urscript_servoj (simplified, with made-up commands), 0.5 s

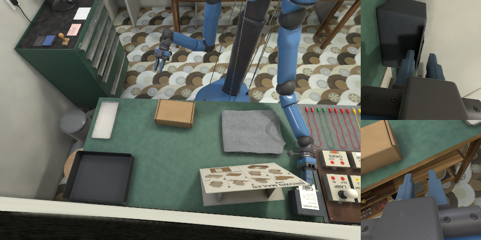R joints 44 -7 133 44 -85 -41, 461 -373 142, 83 15 -53, 17 -98 0, 26. L joints 47 29 50 109 -30 -21, 645 659 76, 95 31 0, 0 0 100, 24. Torso joints 606. Base. Camera 1061 246 1088, -35 -28 -90, -54 84 -6
right: servoj([0.7722, -0.1209, 2.3158, 0.7632, -1.4788, -0.7234])
right: rq_move(184)
left: servoj([0.8134, 0.5085, 0.8793, 1.8963, -0.5254, -0.3714])
left: rq_move(191)
set_torso([0.606])
set_base([0.000, 0.000, 0.0000])

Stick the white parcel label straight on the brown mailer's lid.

left: servoj([0.8138, 0.5191, 0.8619, 1.9005, -0.5314, -0.3784])
set_base([0.000, 0.000, -0.0003])
